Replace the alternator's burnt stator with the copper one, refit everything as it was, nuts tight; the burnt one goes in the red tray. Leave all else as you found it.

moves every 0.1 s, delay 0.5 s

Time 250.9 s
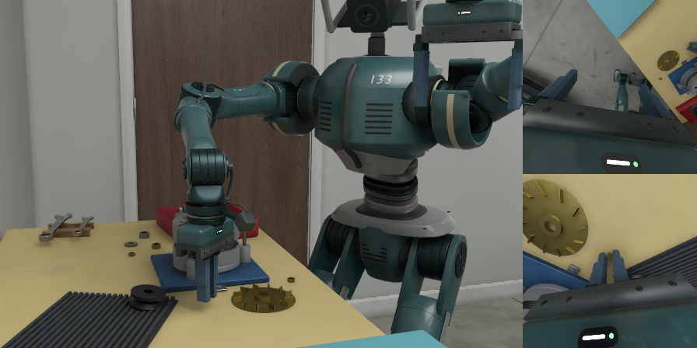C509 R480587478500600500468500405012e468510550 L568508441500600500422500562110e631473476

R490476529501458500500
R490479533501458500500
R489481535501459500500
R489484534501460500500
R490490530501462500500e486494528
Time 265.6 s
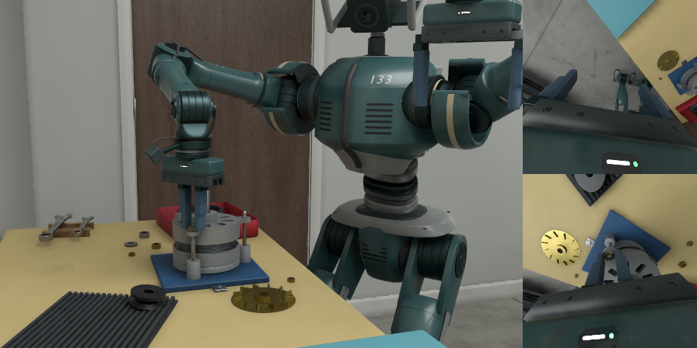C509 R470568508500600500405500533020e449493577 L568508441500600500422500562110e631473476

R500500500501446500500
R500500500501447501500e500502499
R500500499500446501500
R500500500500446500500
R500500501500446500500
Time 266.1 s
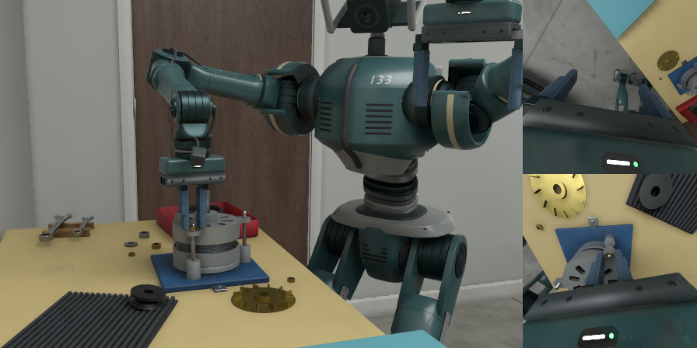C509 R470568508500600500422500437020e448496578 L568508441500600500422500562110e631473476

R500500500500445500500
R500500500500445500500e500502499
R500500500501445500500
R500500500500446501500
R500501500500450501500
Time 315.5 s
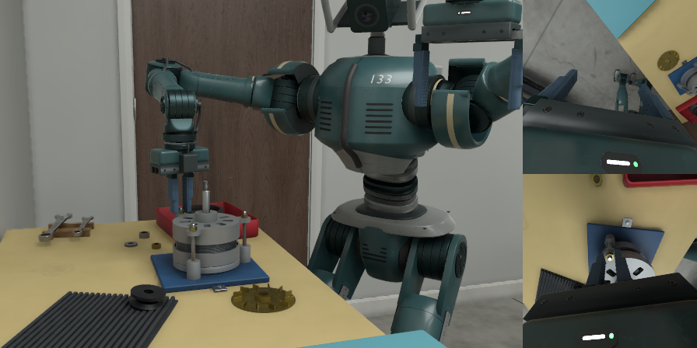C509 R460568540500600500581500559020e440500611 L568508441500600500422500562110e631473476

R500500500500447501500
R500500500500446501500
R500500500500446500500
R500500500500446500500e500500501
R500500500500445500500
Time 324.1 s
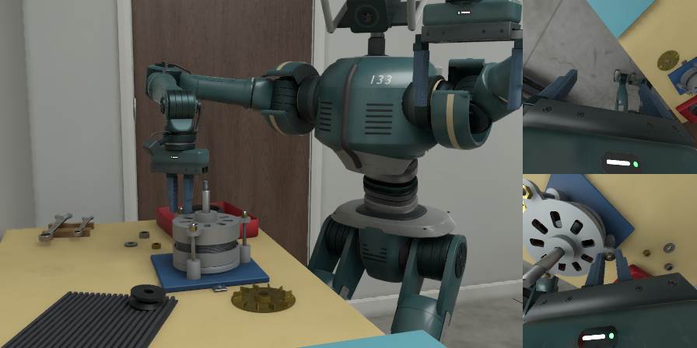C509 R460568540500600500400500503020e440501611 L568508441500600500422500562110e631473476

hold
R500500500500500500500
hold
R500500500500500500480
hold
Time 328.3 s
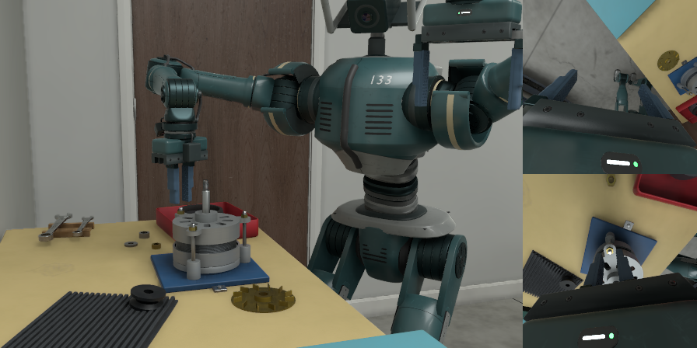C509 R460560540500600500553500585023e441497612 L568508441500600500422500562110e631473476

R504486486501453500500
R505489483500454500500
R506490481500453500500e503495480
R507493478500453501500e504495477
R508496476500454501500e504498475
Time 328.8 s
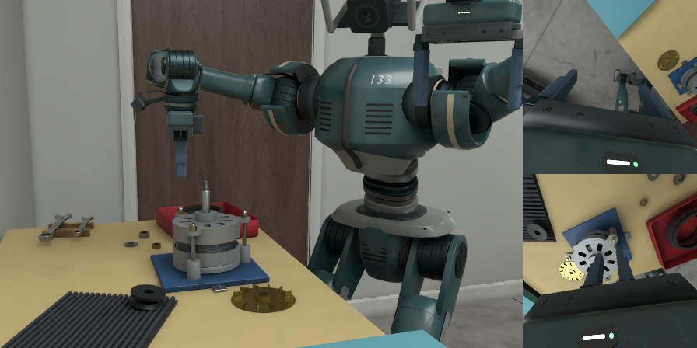C509 R461547536500600500470500595023e442493608 L568508441500600500422500562110e631473476

R508499474500453500500e505501473
R507502475500454500500e505503475
R507505477500453500500e505505477
R507507479500453500500e505506479
R506510482499454500500e504507483
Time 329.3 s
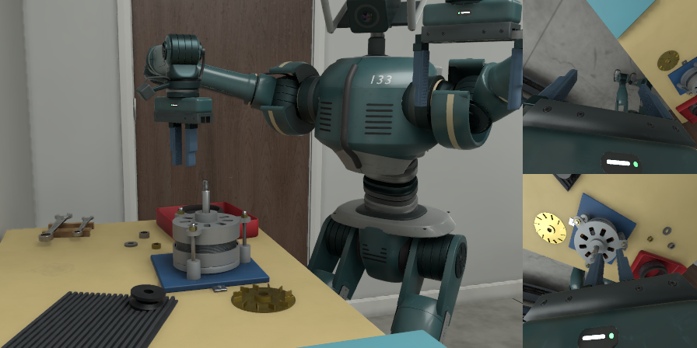C509 R464542526500600500408500539023e443492596 L568508441500600500422500562110e631473476

R505513484499454500500
R503515487500453500500
R503518490500453501500
R502521492500453501500
R502523495500454500500
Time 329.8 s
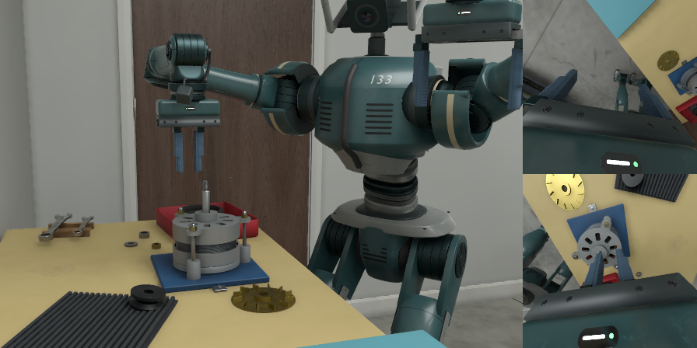C509 R468544514500600501410500456023e446494584 L568508441500600500422500562110e631473476

R500523497500459500500
R500520499500467500500
R500512500500481500500
R500504500500493500500
R500500500
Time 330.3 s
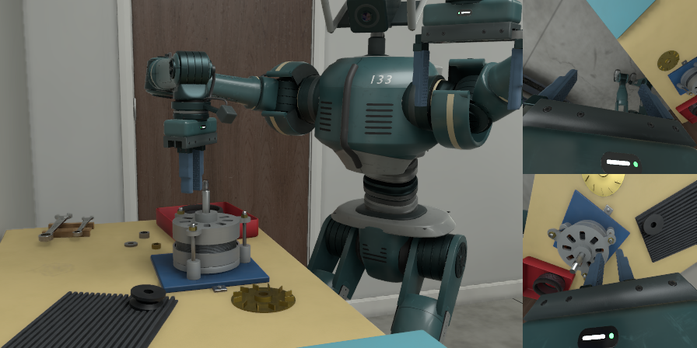C509 R470553508500600500476500403023e447501579 L568508441500600500422500562110e631473476

hold
R500501500500501500497
R501509500
R501517500500500500500
R501519500
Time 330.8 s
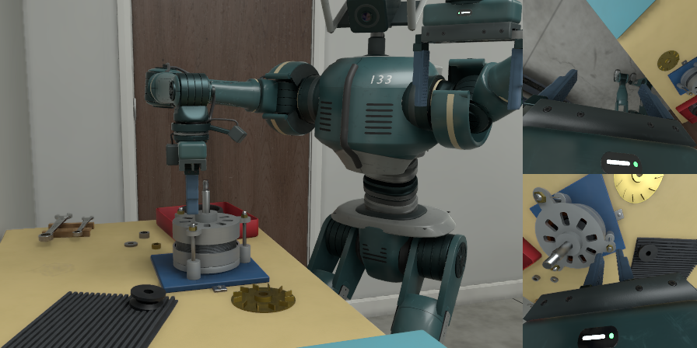C509 R470560507500600500516500401023e447505579 L568508441500600500422500562110e631473476

R501515500
R501509500
R500503500
hold
hold
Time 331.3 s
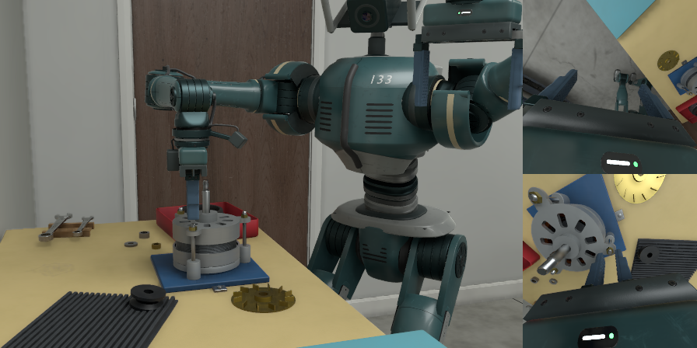C509 R470565507500600500515500401020e446507578 L568508441500600500422500562110e631473476

R500500500500500500480
hold
hold
hold
hold
hold
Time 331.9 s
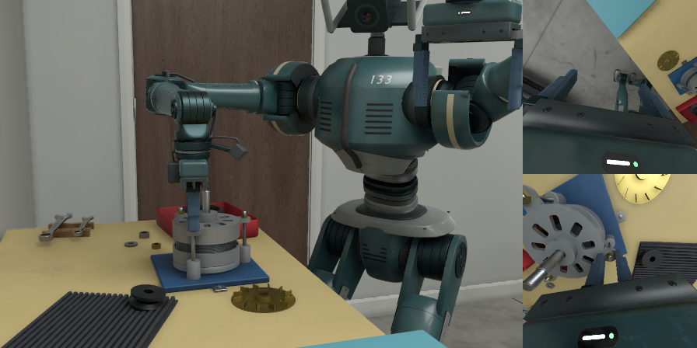C509 R471568508500600500516500401020e446508578 L568508441500600500422500562110e631473476

R500500500500511500500e500495501
R500500500500532500500
R500500500500547500500
R500500500499552500500
R500500500499553500500
R500500500499552499500
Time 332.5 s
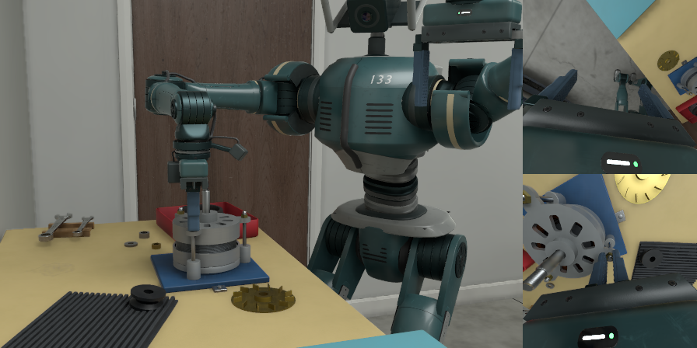C509 R471568508500600500514500401012e447508578 L568508441500600500422500562110e631473476

R500500501500551499500
R500500501500552500500
R500500501500553500500
R501500501500553500500e500494501
R501500501500552500500
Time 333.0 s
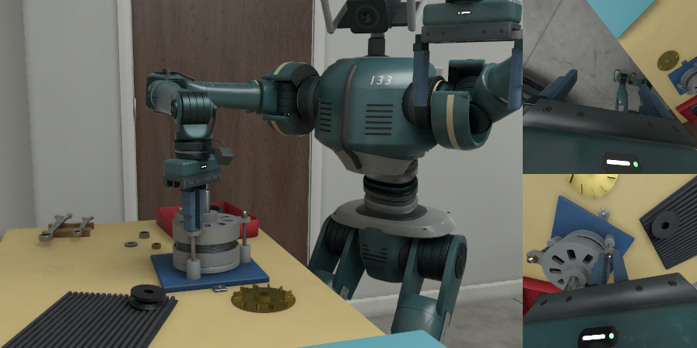C509 R470568507500600500433500426012e447507578 L568508441500600500422500562110e631473476

R501500501500552499500
R501500501500552499500
R501500501500552499500
R501500501500552500500
R501500501500553499500
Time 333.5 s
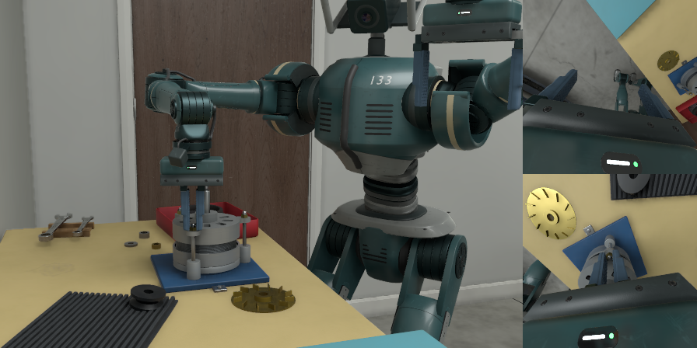C509 R470568507500600500401500513012e447506578 L567507440500600500422500562110e631473476

R501500501500541499500
R501500500500520499500
hold
hold
R501500500500501500511
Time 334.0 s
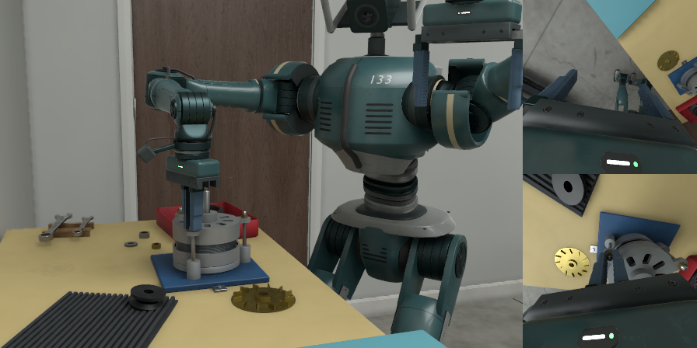C509 R470568507499600500454500589012e447506578 L568508441500600500422500562110e631473476

hold
hold
hold
R500498500
R500489500500497500500
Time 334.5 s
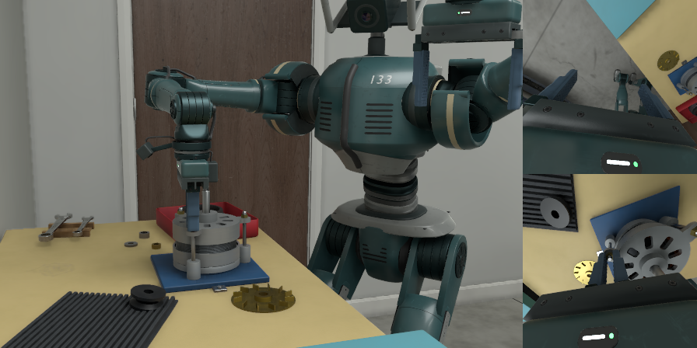C509 R470568507500600500479500598013e447506578 L568508441500600500422500562110e631473476

R500479501500491500500
R501468501500478500500
R502461502500465500500
R504462505500459501500
R508467510500457501500e501484504
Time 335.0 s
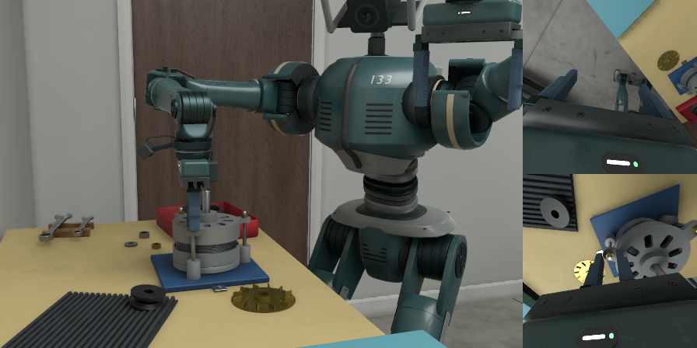C509 R471567507500600500478500598023e447505578 L568508441500600500422500562110e631473476

R513474515501457500500e499488508
R518479519501457500500e498492509
R522487524500457500500e497496511
R525493528500457500500
R526500529501457500500
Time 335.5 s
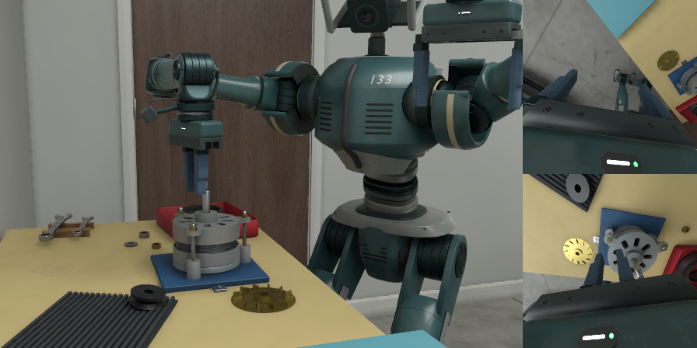C509 R472548510500600499426500567023e447497580 L568508441500600500422500562110e631473476

R525507527501457500500
R521514523500457500500
R517520519500457500500
R512528513501458500500
R508533508501459500500e498515500
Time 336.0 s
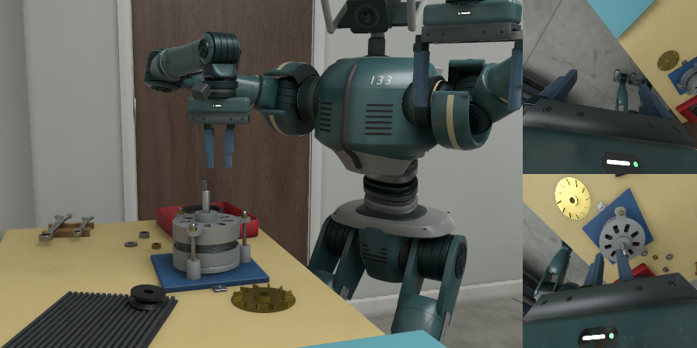C509 R486542524500600500401500486023e445496586 L568508441500600500422500562110e631473476

R504530504500466500500e499513500
R501523502500476500500
R500513501500487500500
hold
hold
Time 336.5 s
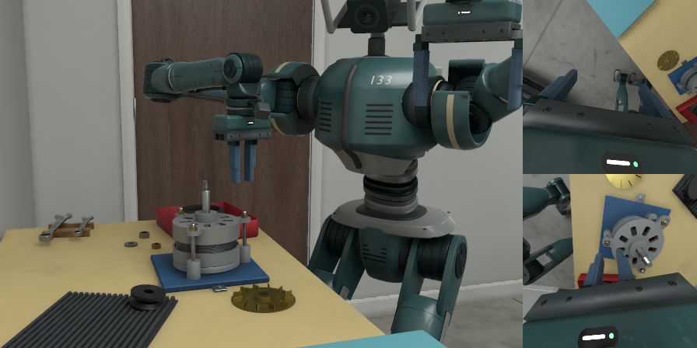C509 R493554532500600500435500424023e443503588 L568508441500600500422500562110e631473476

hold
R500508500500501500497
R500517499
R501520500
R500516500
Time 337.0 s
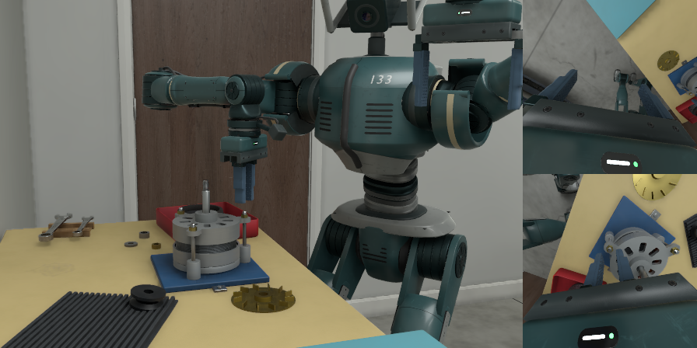C509 R493560532500600500454500411023e443506588 L568508441500600500422500562110e631473476

R500509500
hold
hold
hold
R500500500500500500480
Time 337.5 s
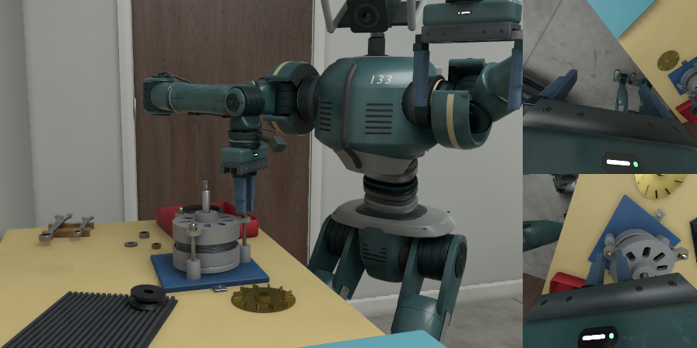C509 R493568532500600500453500412020e443510588 L568508441500600500422500562110e631473476

hold
hold
hold
R500500500500511500500
R500500500500531500500
R500500500500546499500
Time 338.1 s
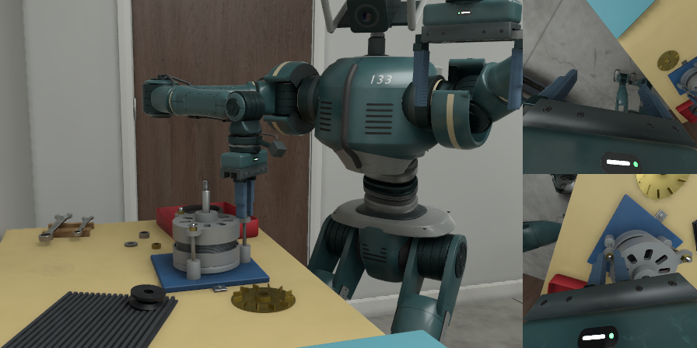C509 R493568532500600500453500412013e443510588 L568508441500600500422500562110e631473476

R500500500500551499500
R500500500500551500500e500499500
R500500500500551500500
R500500500500551500500
R500500500500551499500
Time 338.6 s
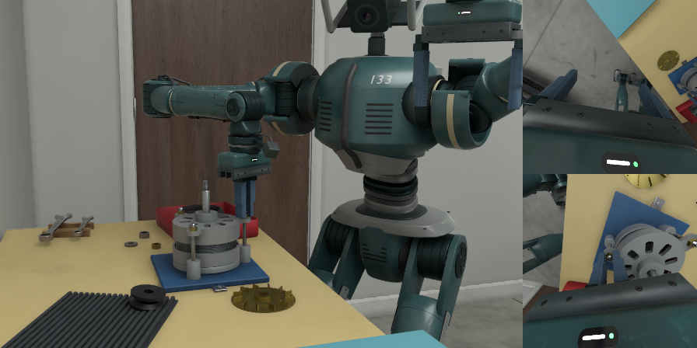C509 R493568532500600500423500436012e443511588 L568508441500600500422500562110e631473476

R500500500499551499500e501498500
R500500500499551500500
R500500500500551500500
R500500500500551499500
R500500500500552499500
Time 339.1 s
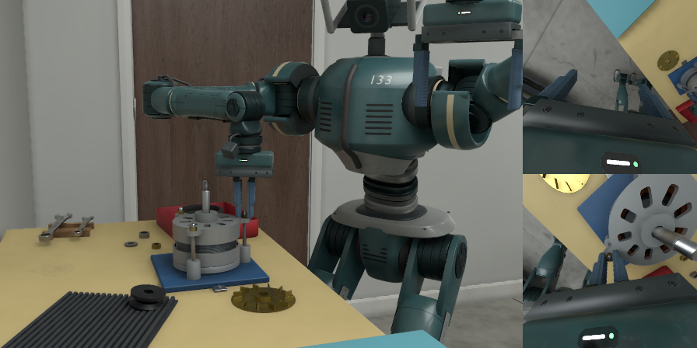C509 R493568532500600500403500526012e443511588 L568508441500600500422500562110e631473476

R500500500500552500500e499499500
R501500500500551500500
R501500500499551500500
R500500500499539500500
R500500500500520500500
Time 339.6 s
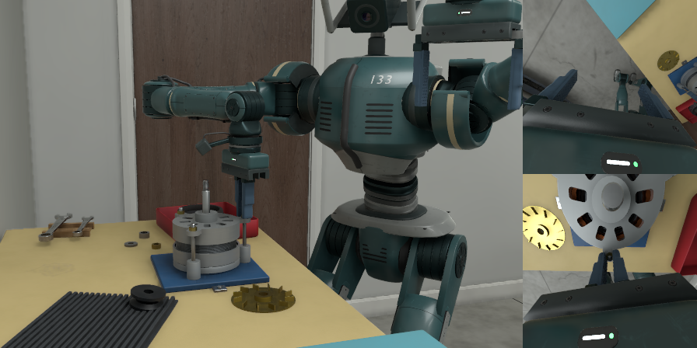C509 R493568532500600500465500594012e443512588 L568508441500600500422500562110e631473476

hold
hold
R500500500500501499511
hold
hold
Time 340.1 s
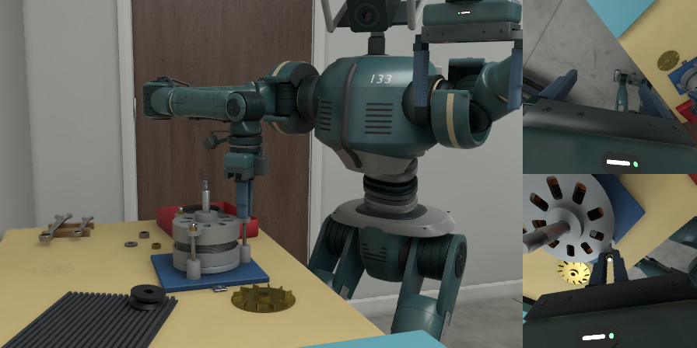C509 R493568532499600500536500593012e443512588 L568508441500600500422500562110e631473476

hold
R500498500
R500489500500501500500
R498478501500503501500
R490474507500507501500
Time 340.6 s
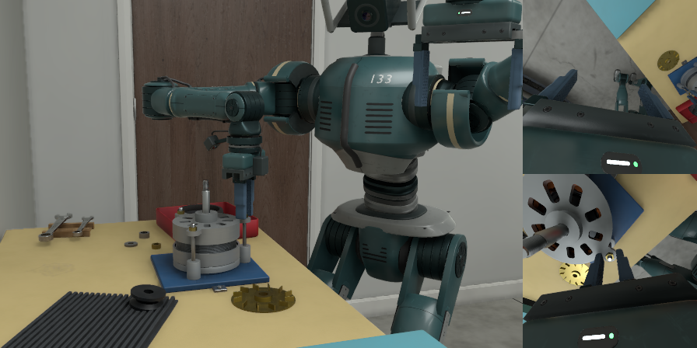C509 R493568532500600500537499593023e443512588 L568508441500600500422500562110e631473476

R480477514500510500500e494486526
R468489522500512499500
R459499527500512500500
R455505530500512500500
R453506531500512500500
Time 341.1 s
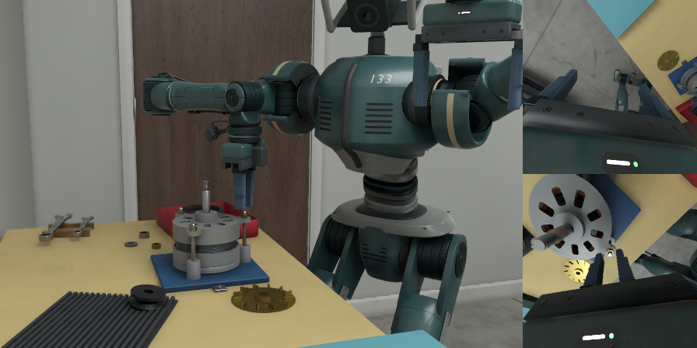C509 R490559534499600500544500590023e442508590 L568508440500600500422500562110e631473476

R454506531500512500500
R454506531500512500500
R453506531500513500500
R454506530500512501500
R454506530501512501500
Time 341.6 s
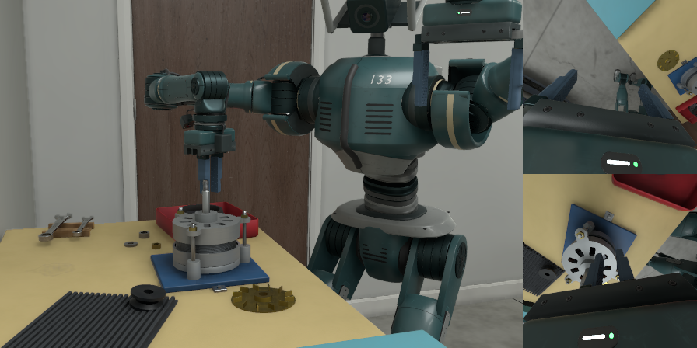C509 R470559548500600500562500579023e440508617 L568508441500600500422500562110e631473476

R454506530501512500500
R454506530500512500500
R454506531500512501500
R454506531500512501500
R454506530500512500500
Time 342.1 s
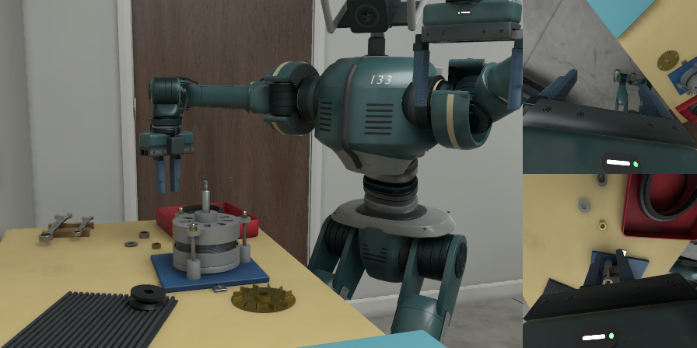C509 R445563565500600500578500563023e445511640 L568508441500600500422500562110e631473476

R454506530500513500500
R454506530500513500500
R454506530500512501500
R456506529500512501500
R462507525500511500500
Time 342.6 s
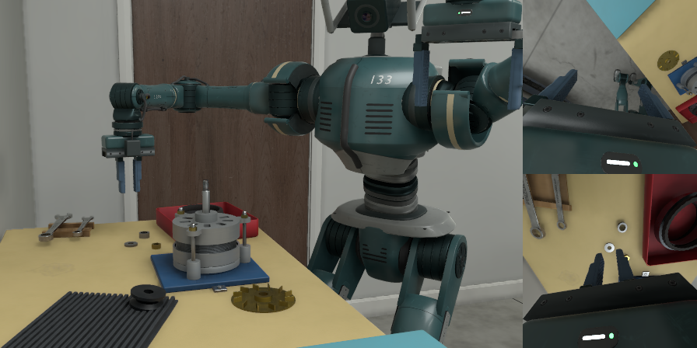C509 R420566581500600500590500543023e450512650 L568508441500600500422500562110e631473476

R470510519500509500500
R481514511501507501500
R491516505501506501500
R497511501
hold
